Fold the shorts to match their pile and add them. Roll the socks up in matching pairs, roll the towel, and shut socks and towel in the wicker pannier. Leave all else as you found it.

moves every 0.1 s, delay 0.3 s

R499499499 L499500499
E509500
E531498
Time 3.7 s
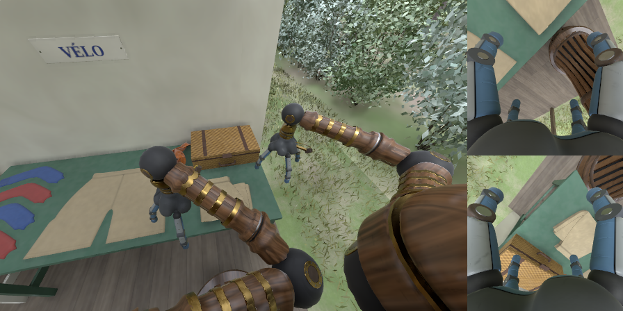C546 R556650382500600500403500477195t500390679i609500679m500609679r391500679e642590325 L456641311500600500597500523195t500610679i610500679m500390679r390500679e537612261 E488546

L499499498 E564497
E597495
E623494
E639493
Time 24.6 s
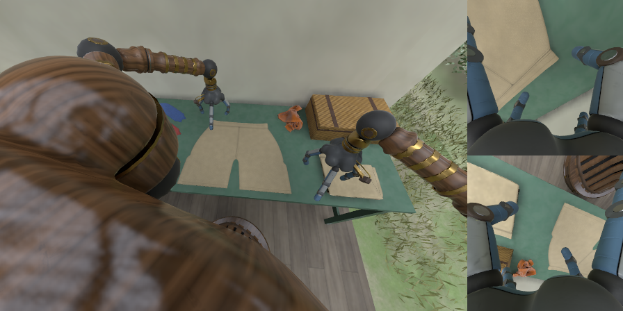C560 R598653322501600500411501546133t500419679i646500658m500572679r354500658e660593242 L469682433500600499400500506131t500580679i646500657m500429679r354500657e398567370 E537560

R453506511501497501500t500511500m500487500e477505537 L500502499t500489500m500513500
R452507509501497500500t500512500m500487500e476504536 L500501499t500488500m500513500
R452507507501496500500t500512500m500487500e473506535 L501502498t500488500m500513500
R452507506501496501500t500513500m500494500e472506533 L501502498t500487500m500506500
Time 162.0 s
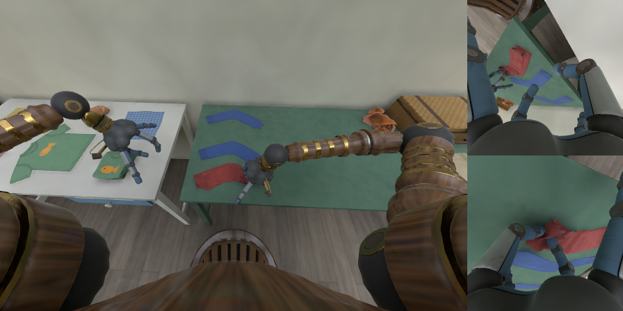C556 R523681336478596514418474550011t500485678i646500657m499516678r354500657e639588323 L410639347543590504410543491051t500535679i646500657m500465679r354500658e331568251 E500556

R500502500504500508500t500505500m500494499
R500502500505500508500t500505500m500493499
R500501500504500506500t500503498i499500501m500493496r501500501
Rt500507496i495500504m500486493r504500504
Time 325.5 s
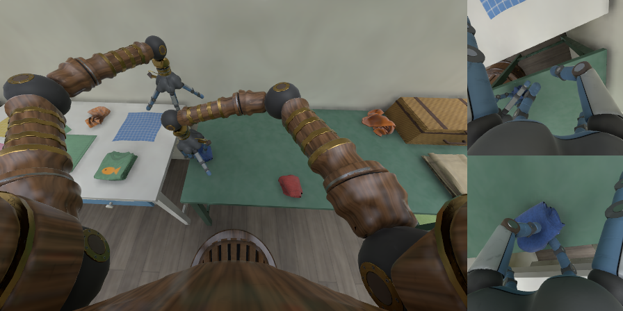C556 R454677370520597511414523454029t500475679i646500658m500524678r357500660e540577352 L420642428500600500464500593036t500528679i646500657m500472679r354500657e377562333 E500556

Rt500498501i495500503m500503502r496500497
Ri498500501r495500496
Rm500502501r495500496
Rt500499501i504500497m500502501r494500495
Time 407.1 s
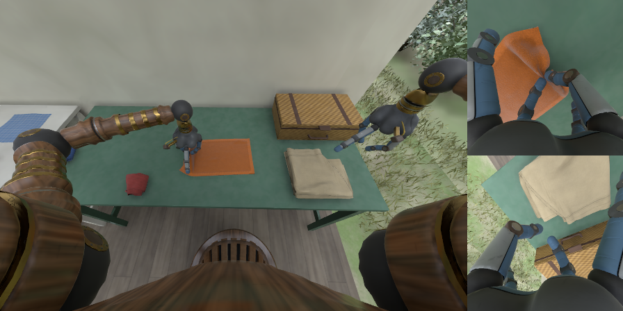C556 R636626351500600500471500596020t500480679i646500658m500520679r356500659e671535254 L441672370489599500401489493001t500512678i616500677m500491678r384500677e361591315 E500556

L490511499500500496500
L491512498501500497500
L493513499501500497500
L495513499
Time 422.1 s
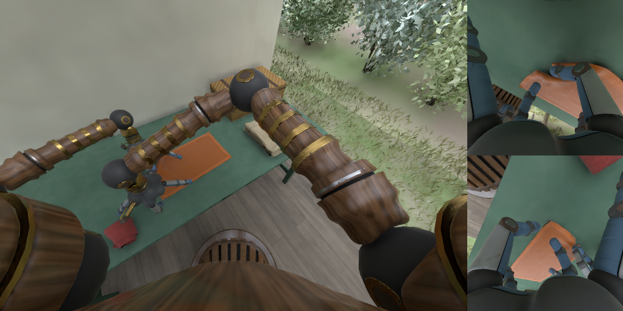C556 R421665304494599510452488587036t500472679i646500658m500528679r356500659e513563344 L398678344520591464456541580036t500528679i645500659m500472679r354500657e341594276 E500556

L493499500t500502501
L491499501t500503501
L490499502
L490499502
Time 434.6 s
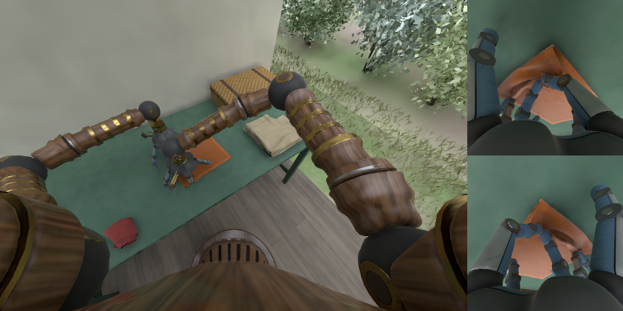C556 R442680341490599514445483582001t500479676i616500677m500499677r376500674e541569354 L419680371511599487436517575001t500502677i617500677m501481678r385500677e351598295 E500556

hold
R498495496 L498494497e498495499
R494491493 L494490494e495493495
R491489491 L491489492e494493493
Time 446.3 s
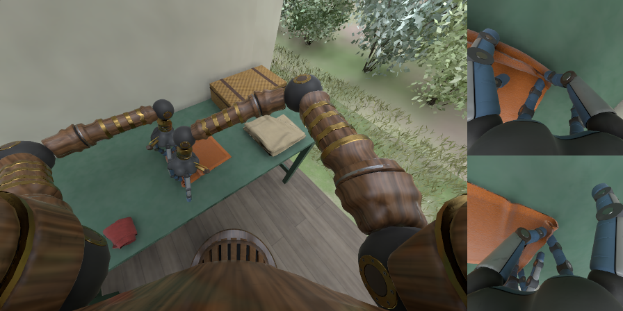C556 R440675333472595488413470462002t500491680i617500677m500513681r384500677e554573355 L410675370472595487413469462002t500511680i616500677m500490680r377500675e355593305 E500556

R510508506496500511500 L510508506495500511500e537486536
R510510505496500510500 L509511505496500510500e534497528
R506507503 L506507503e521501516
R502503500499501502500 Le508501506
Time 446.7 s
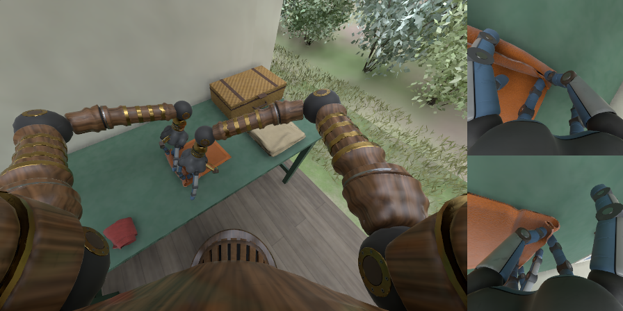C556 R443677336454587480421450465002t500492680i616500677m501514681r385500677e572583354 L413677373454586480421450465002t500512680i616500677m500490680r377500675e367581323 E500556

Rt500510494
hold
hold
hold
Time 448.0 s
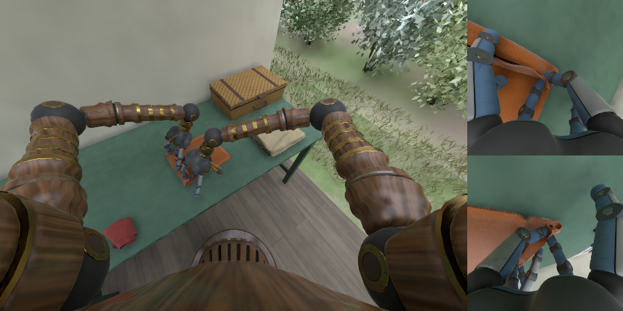C556 R444680337450584478423446466002t500492679i616500677m501514681r384500677e579589352 L415680374450584479423446467002t500512680i616500677m500490679r376500674e374579329 E500556

R505498501505500489500r485500488 L505498501505500489500t500509500i514500489r488500490
R504498500505500489500t500497500i508500493m500505501 L504498500505500489500t500502499m500495501r492500493
R503498500505500489500 L504498500504500489500
R503498500504500489500 L503498500504500489500t500499500
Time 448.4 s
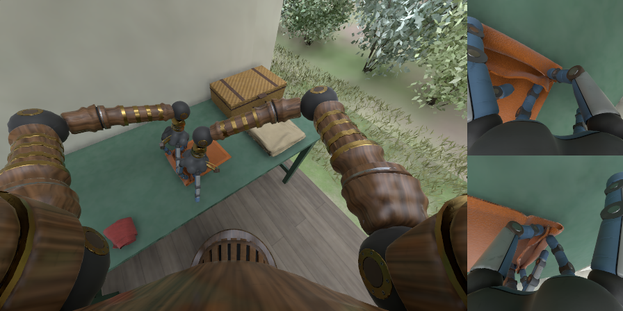C556 R446680337463592484416460463015t500482678i635500667m500516678r366500667e568580355 L416680374463591484416459464016t500519679i635500666m500484677r364500666e366580321 E500556

R504498501504500491500t500504499i499500501m500494498r501500501e476487500 L504499500504500491500
R505499501503500495500t500506497i492500506m500490495r505500505e487491500 L505499501503499495500t500498499i499500501m500503498r501500501
R505500500t500505498m500492496r508500506 L505500501501500498500t500495498i494500505m500508497r507500506
R504501500t500501500i492500506m500497499r508500506 L504500500t500496498i492500506
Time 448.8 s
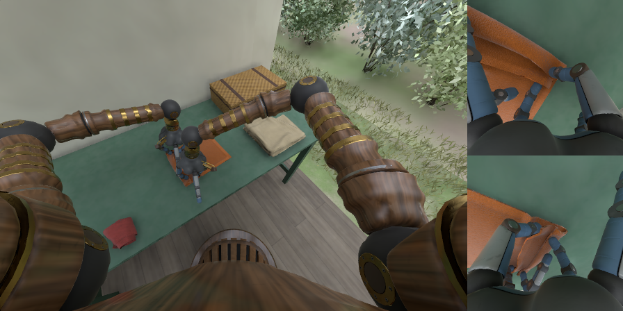C556 R447679338481598491410479461029t500476679i645500658m500524679r355500658e558573356 L418679375480598491410478462028t500524678i646500658m500476679r354500657e358583313 E500556

Rt500495503i507500495m500507504r496500496 L502499499500500500500i492500506r508500506
Rt500495502i507500495r493500494 Li492500506r508500506
Ri507500494r493500495 Lt500500501i493500505m500499501r508500506
Rr497500498 Lt500501501i494500504m500497501r508500505
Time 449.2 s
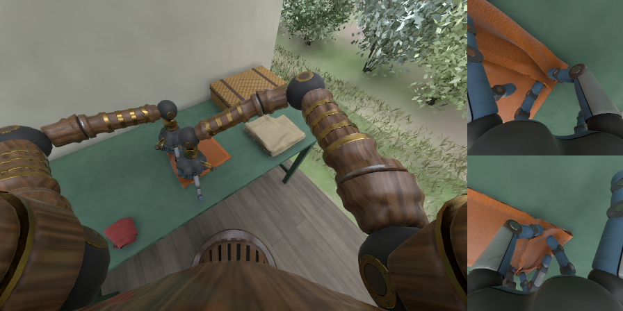C556 R449680339485599494410484460015t500481677i638500664m500516675r362500664e555570356 L419680376485599493409484461019t500520677i641500661m500482676r359500662e357584311 E500556

Ri502500498r499500499 Li498500502m500497502r503500502
Ri504500496 Lt500501501i502500499r498500498
R501499499r498500498 Lt500501501i505500497m500498501r493500496
Rr497500497 Li505500496r493500495
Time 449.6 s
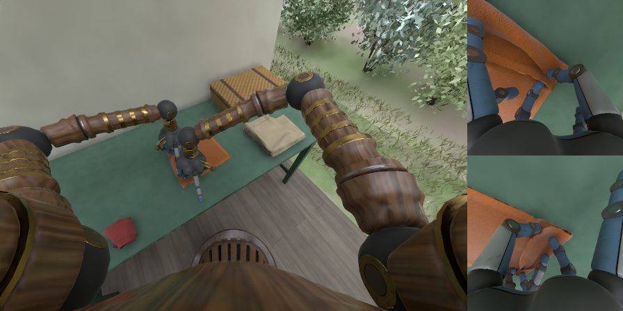C556 R449680339485599494410484460027t500476679i644500659m500523679r354500658e555571356 L419680376485599493409484461017t500520677i633500667m500483676r367500668e357584311 E500556

Rr497500497 Li506500496r494500496
Rr497500497 Li505500496r495500495
Rr497500497 Li504500497r493500494
R501495499500500498500r497500497 L501495499501500498500i503500497
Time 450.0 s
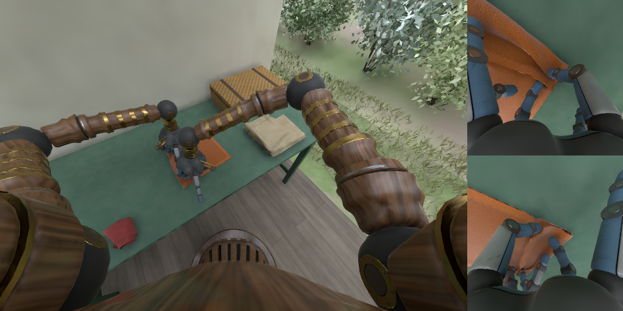C556 R449680338485599494410484460027t500476679i643500660m500523679r358500661e555571356 L419680376485599493409484461022t500521678i636500666m500480678r362500665e357584311 E500556

R501489499502500494500 L501488499502500494500m500499501r494500495
R500485499503500492500r497500497 L500484499503500492500
R499485498503500492500r497500497 L498484498503499493500i505500495
R499487498502500494500 L498487497503499495500t500503500i505500496m500498500r496500496e490497487
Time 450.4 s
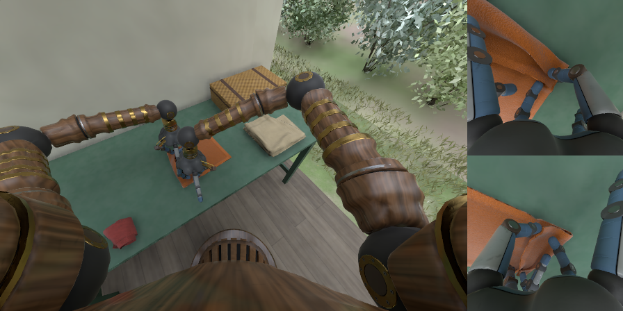C556 R449679338486599494409485460027t500476679i643500660m500523679r360500663e555570355 L419679376486599494409485461022t500521678i639500664m500480678r361500664e356584310 E500556

R497488497502500496500 L498488497502500496500
R495489496502500497500r494500495 L495489496501500497500i505500496
R491490494501500497500e482493497 L492490495501500497500i504500496r496500496
R489491492501500497500e479493496 L489491494501500497500i503500497
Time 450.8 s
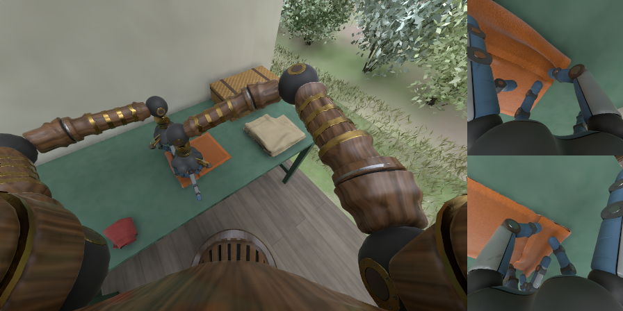C556 R449673338497600498408496460027t500476679i643500660m500523679r363500665e548564355 L419673376496600498409496460024t500522678i640500663m500478679r356500660e351584303 E500556

R486491491501499497500r495500496 L487491492501500497500
R484493490501499497500r495500496 L485493491501500497500
R483493489501500498500r495500496 L483493490501500497500
R487496490501500499500r496500496 L487496492
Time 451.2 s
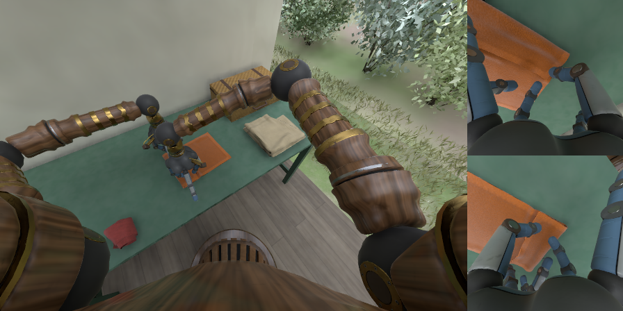C556 R445670336501600500408501460027t500476679i643500660m500523679r360500663e540561354 L416670374501600500408501460028t500524678i645500659m500477679r357500661e347582297 E500556

R494498495501500499500 L495498496
hold
hold
L501499499
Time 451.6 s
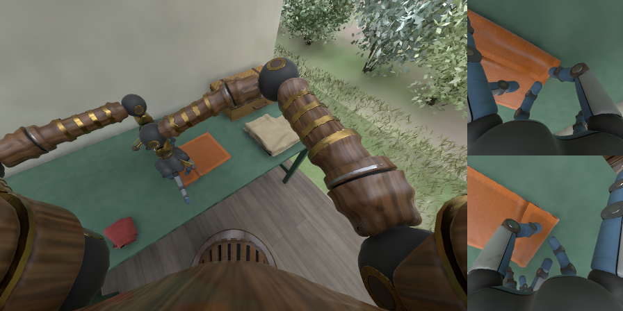C556 R439667333504600501409504460027t500476679i643500660m500523679r356500660e532560351 L410667371504600502409505460028t500524678i646500658m500477679r357500660e343582288 E500556

R500502499t500497500m500504500 L498501497501500499500t500503500m500496500
R497507497501500499500 L493506494501500498500
R495511497502501498500e484505495 L491511493501500498500e496507487
R495513497502501497500 L491513494502500498500e496508486
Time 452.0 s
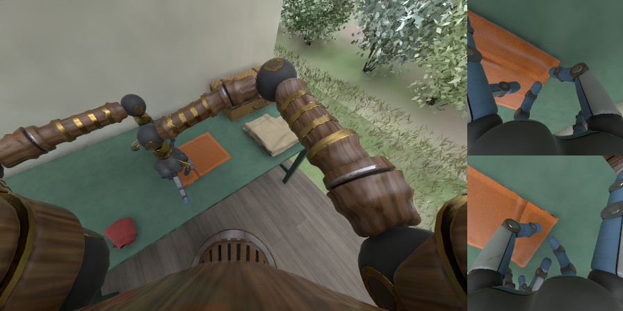C556 R438667332505600502409505459027t500476679i643500660m500523679r354500658e531560351 L409667370504600501409505460028t500524678i646500658m500477679r357500660e342582288 E500556

R497513498502500498500 L495512496502500497500e497509488
R499514498501500498500 L498513496
R500513499 L500513498501500499500
R501514499 L500514499
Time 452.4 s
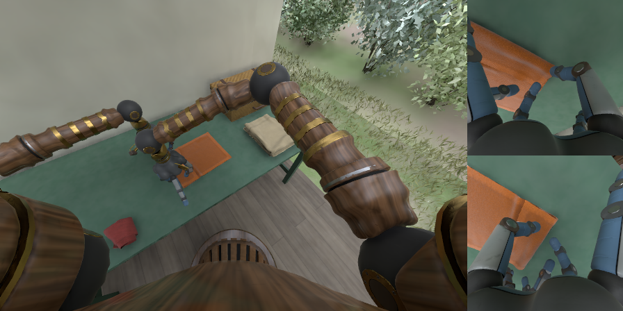C556 R437671332507600503409508460034t500473679i643500660m500527679r354500657e526562350 L406671369507600503409508460034t500527678i646500657m500473679r357500660e341585282 E500556

R501515499501500500500 L500514499
R501515499 L501515499
R501511499e496507498 L501511499
R501505499e498502499 L501504499
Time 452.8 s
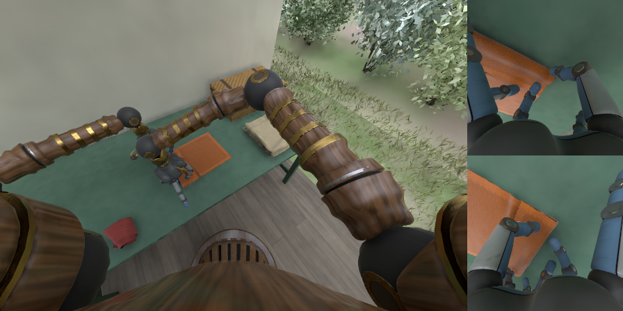C556 R436678332510599504409511461034t500473679i643500660m500527679r354500657e523566348 L405678368510599505409511460034t500527678i646500657m500473679r357500660e341589279 E500556

L501500499
hold
Lt500501501
Rt500504500i503500497m500496500 Lt500496501m500504501r497500497
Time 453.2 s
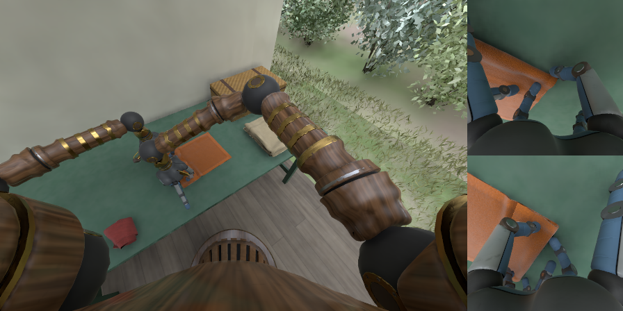C556 R436683332510599505409511460033t500473679i643500660m501526679r354500657e522569348 L405683368510599505409511460034t500527678i646500657m500473678r357500660e342592279 E500556

R503500500500500499500 L503500500500500499500
R504500500500500498500t500505500m500495500 L504501500500500498500t500495500m500505500
R503500500501500498500t500505500m500495500 L504501500500500498500t500495500m500506500
R503500500501500498500m500496500 L504501500501500498500t500495500m500506500
R504500500501500498500t500504500m500496500 L504500500501500497500m501505500
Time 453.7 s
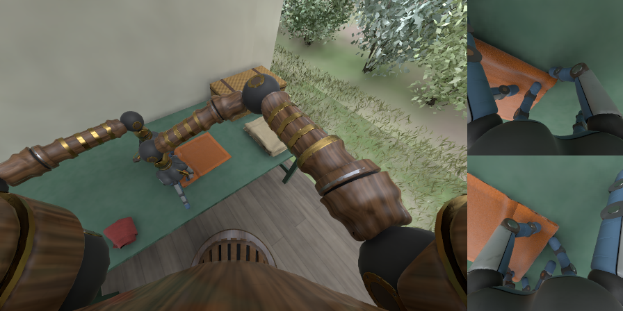C556 R436682332511599505409512460028t500476679i643500661m500524679r354500657e521568348 L405682368510599505409511460029t500524679i646500657m500475679r358500661e341592280 E500556

R504500500501500497500t500505500m500495500 L504500500501500497500t500496500m501506499
R504500500501500497500 L503501501502500497500t500495500m501506499
R503500500502500496500t500504500m500495500 L503501500502500496500m501506500
R503500500502500495500t500505500m500495500 L504500500502500496500t500496500
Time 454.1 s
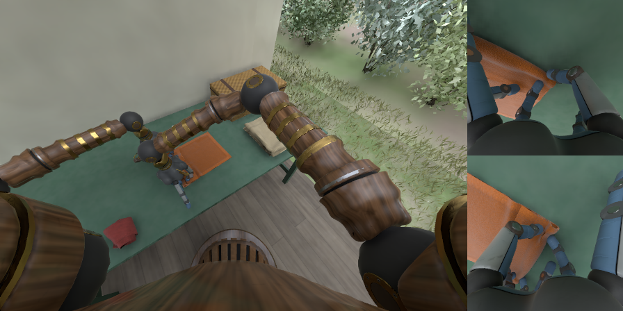C556 R438682332514599506409515461018t500481679i642500661m500519679r354500657e520568348 L407682369514599506409515460017t500518679i646500657m499481679r358500661e342593279 E500556

R503501500502500495500m500495500 L504501500502500495500t500495500m500506499
R503501500502500496500t500505500m500494500 L503501500502500495500t500495500m499507499
R503501499502500496500t500506500m500494500 L502501500502500496500t500495500m499507499
Rt500506499m500499499 Lt500497498m499507496
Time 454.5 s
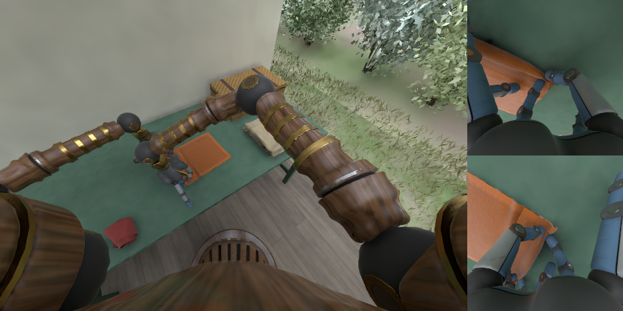C556 R439682333520598508410521461009t500486679i642500661m500515679r354500657e517568346 L408682369519598508410520461008t500513679i646500657m501486680r358500661e341596276 E500556

R503502500t500506497i503500497m500492496r501500501 L502501500500500499500t500492496i495500504m499514493r499500499
Rt500510494i499500500m500485492r506500505 Lt500488493i493500506m499519489r503500502
Rt500513493i496500504m500480490r508500506 Li492500506m499519489r507500505
Ri493500505r508500506 Li492500506r507500505
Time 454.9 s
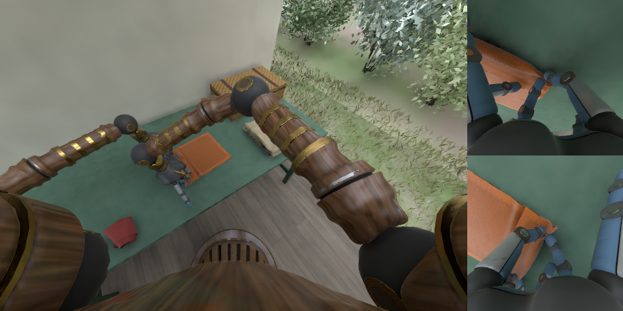C556 R439682333524596510411526462004t500489681i642500661m500513681r354500657e514568345 L408682370524596511411526462003t500510680i646500657m501487681r358500661e341598273 E500556

Ri494500505r508500506 Li492500506r504500503
Ri492500505r508500506 Li492500505r501500500
R503500499499499502500i492500505r508500505 L502499499499500502500i492500505r499500499
R504497500497499507500i493500504r508500505e518497508 L504495500497500508500i492500505
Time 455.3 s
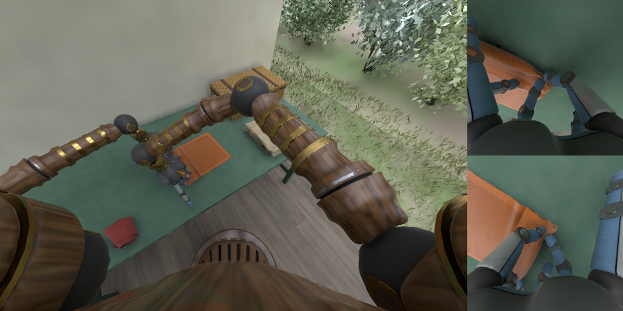C556 R439682333524596510411526462003t500490680i638500665m500512680r360500662e514568345 L409682370524596510412527462002t500509679i638500663m501488681r367500668e341598273 E500556

R506493502495500512500i492500504r508500505e533496514 L507492502495500513500i492500505r497500498
R507491503494500514500i493500504r508500505e540498515 L509490503495500514500i491500505e509477540
R507491503494500515500i493500504r508500504 L509490503494500514500i491500504
R506489503494500515500i494500503m500481489r509500504 L507489503494500514500i493500503
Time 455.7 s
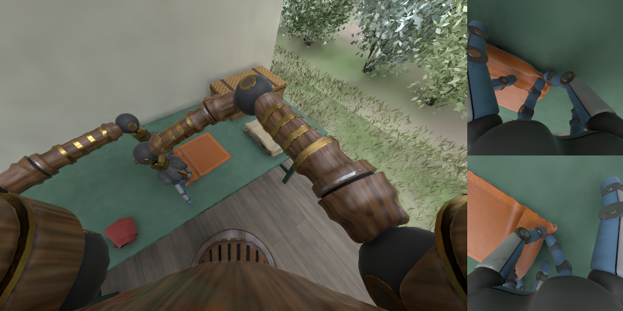C556 R440682333520598509411522460003t500490681i627500671m500512681r371500669e518567347 L409682370520598508411522461002t500509679i628500670m501488681r375500674e342596276 E500556

R508492503494500514500 L508491503494500514500
R508492504494500514500r504500502 L508491504494500514500
R509494504494500514500t500512493i498500501e545511506 L509494505494500515500i499500501
R510497505494500514500e544514503 L510497505494500515500e529488543
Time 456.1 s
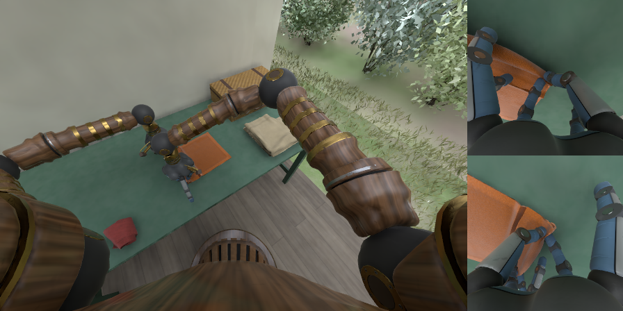C556 R441678334499600500409499459002t500490680i619500676m500512681r381500675e536567353 L411678371500600499408499460002t500510679i618500676m501488680r375500673e346587293 E500556

R510499506494500514500e546518501 L510499506494500514500
R510500506494500514500 L510500506495500514500
R511503505494500514500 L511502505495500514500
R510503505494500514500 L511502506495500514500
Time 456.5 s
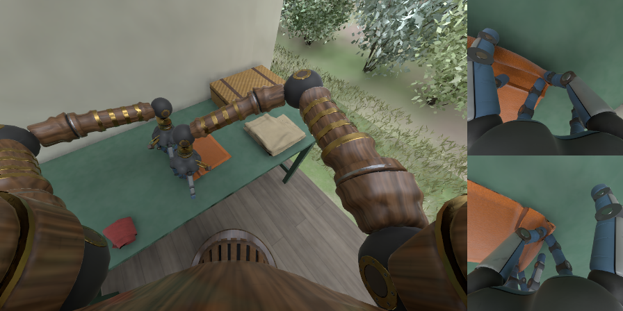C556 R444675336479597491411477461002t500491680i616500677m500512681r384500677e556570356 L414675373479597490411476461002t500510680i616500677m501489680r375500673e356580310 E500556

R511505506495500513500 L511504506495500513500
R511508506496500512500 L511508506495500511500e537502528
R509509505496500509500 L509509505496500509500e535498525
R505505503498500505500 L506504503
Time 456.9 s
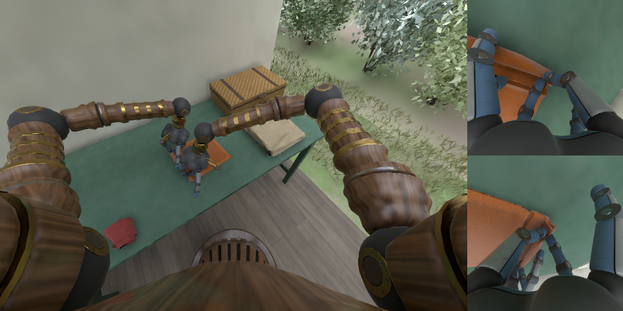C556 R446676338462591483417458463002t500491680i616500677m500513681r384500677e574580354 L416676375462591483417458463002t500510680i616500677m501489680r375500673e369579325 E500556

hold
hold
hold
L501499499500500501500
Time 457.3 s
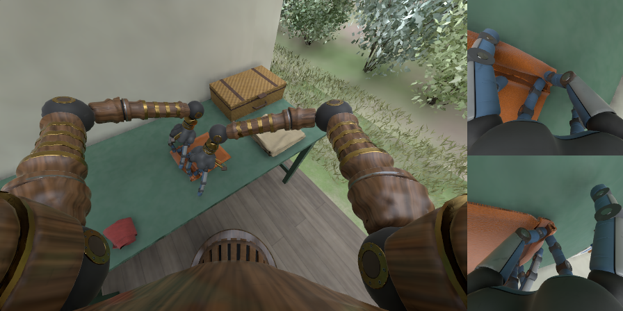C556 R449679341449583477424444466002t500492680i616500677m500513682r384500677e585590350 L419679378449583477424444467002t500510680i616500677m501489680r375500673e380579334 E500556

L501499500500500500500m499518490r495500497
R501500498501501496500t500506495i505500497m500485490r494500498 L502499500502501496500t500492495i505500497m499513492
R500499497503501490500t500496498i516500491m500498495r484500492 L502499499504501491500t500503497i517500491m499500496r491500494
R500498498505500487500t500484501i522500486m500509497r478500487e470472511 L501498499506500488500t500514500i524500485m499490498r486500489
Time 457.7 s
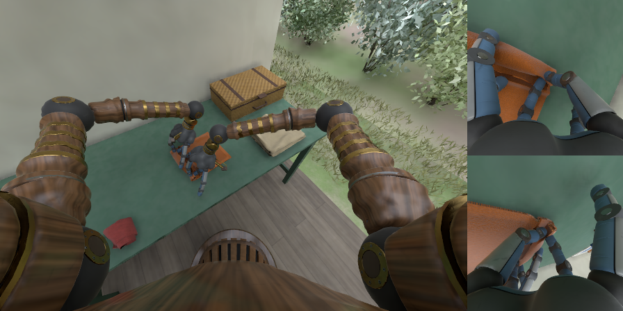C556 R449679341448583477425444466002t500492680i616500677m500513682r384500677e585590350 L420679378449583477424444466002t500510680i616500677m501489680r375500673e381579334 E500556

R501499499506500487500t500486500i517500489m500511498r482500489 L502498500506500487500t500513500i520500487m499487500r489500491
R503499500506500487500t500488500i515500489m500512500r485500489 L504498500505500487500t500511501i515500488m500487502r492500493
R505498501505500487500m500506501r490500492 L505499501505500487500t500503500i509500493m500493501
R505497501505500487500t500496501i507500495 L505499501505500487500r494500495
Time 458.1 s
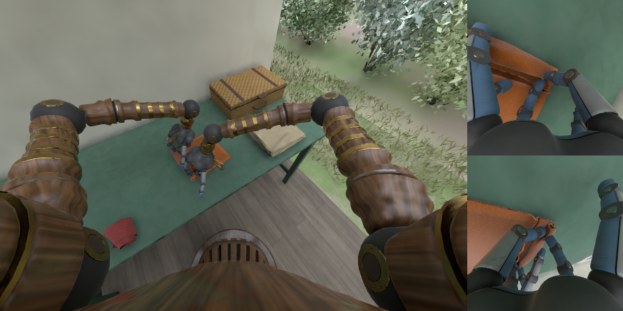C556 R450680341458589481418454465008t500486678i629500670m500514678r371500670e578583353 L420679378458589482419454464007t500514678i630500669m500488677r367500668e374579329 E500556

R504498500506500487500t500497500i504500497m500501500 L504498500505500487500m500498500
R503498500506500487500t500503499i501500500m500496498e467481502 L503497500505500488500m500499501e482506480
R504497501505500488500t500508497i496500503m500491495r504500503 L504497501505500489500r494500495
R505498501503500493500t500510496i491500507m500488494r508500507 L505498501503500493500r496500497
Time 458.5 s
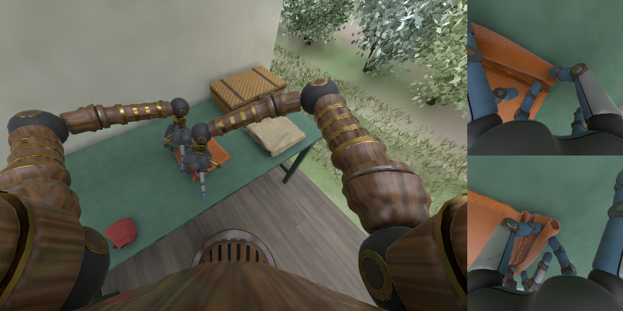C556 R452680342476596489411473462030t500475678i644500659m500524679r355500659e566574355 L423680379476596489412473462028t500524679i646500657m500477678r364500666e365581321 E500556

R506499501r508500507 L506500501m500501500r495500496
Ri492500506m500495498r508500506 Lr495500496
R503500500t500500501i492500506m500499500r508500506 L503499500r495500495
Rt500499501i492500505m500501501r508500505 Lr496500496
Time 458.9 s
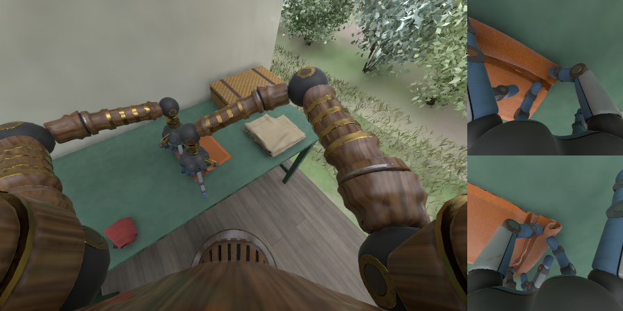C556 R454679343491600496409490461016t500481676i641500661m500517675r358500661e556567356 L425679380490599496409489460029t500524679i646500658m500475679r361500664e359583313 E500556

Rt500498501i492500505m500503502r508500505 L500499498r496500496
Rt500498502i492500505m500504503 Lr497500497
Rt500497502i493500504m500505503r504500502
R502496499500500499500t500497502i499500500m500505503r500500499 L502497499501500499500
